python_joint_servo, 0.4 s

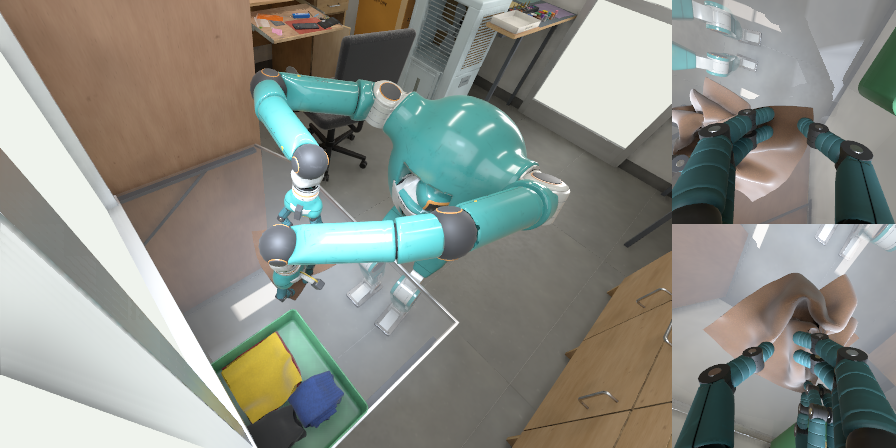R joints 112 64 -71 112 95 -92 -46, 479 -136 905, 7 -2 -100, -50 86 -6, 20, tips 0 -19 145, 12 18 146, -12 18 146. L joints 131 20 -109 45 -45 85 57, 563 -43 868, -24 -4 -97, 95 21 -24, 26, tips 0 24 146, 12 -19 146, -12 -19 147. Torso joints 381. Base. Camera 814 228 1574, -50 -38 -78, -71 69 12
right.servo_j([1.961, 1.111, -1.237, 1.963, 1.650, -1.602, -0.801])
right.gripper.move(0.020)
right.move_thumb(0.000, -0.019, 0.145)
right.move_index(0.012, 0.018, 0.146)
right.move_middle(-0.012, 0.018, 0.146)
left.servo_j([2.279, 0.349, -1.894, 0.791, -0.781, 1.487, 0.988])
left.gripper.move(0.026)
left.move_thumb(0.000, 0.024, 0.146)
left.move_index(0.012, -0.019, 0.146)
left.move_middle(-0.012, -0.019, 0.147)
torso.move(0.381)
base.move(0.000, 0.000, 0.000)

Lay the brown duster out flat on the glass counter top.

right.servo_j([1.950, 1.127, -1.231, 1.939, 1.663, -1.607, -0.895])
right.gripper.move(0.022)
right.move_thumb(0.000, -0.021, 0.146)
right.move_index(0.012, 0.019, 0.147)
right.move_middle(-0.012, 0.019, 0.146)
left.servo_j([2.293, 0.368, -1.900, 0.842, -0.788, 1.450, 1.025])
left.gripper.move(0.023)
left.move_thumb(0.000, 0.022, 0.145)
left.move_middle(-0.012, -0.019, 0.146)
